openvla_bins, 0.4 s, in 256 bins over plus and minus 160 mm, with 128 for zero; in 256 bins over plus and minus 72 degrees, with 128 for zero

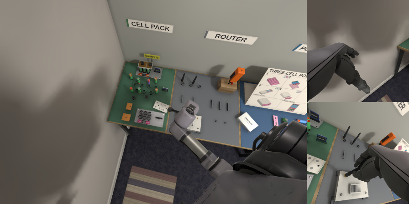R 189 52 872, 1 37 93, 56 -77 30, 12, tips 15 34 124, 22 61 125, 5 60 125, -12 43 56, -28 40 52. L -243 458 564, 1 7 100, 92 39 -3, 96, tips 15 12 123, 26 -105 124, 5 -106 125, -16 -106 122, -40 -102 103. Base. Camera 960, 0 -36 -93

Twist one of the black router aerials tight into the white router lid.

128 128 128 128 98 49 37 128 128 128 128 129 128 128 128 128 128 126 136 129 127 133 128 128 128 128 128 128 255 128 128 128 128 128 128 128 128 128 128 128 128 128 128 128 128 128 128
